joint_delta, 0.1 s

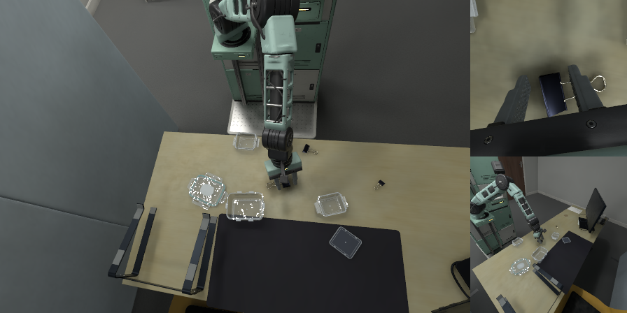R joints -41 51 -25 93 49 24 141, 801 135 28, 34 15 -93, 40 -92 0, 49. Torso joints 561. Camera 1060 143 908, -36 -21 -91, -14 97 -17

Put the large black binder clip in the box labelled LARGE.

R506511507491504494496500
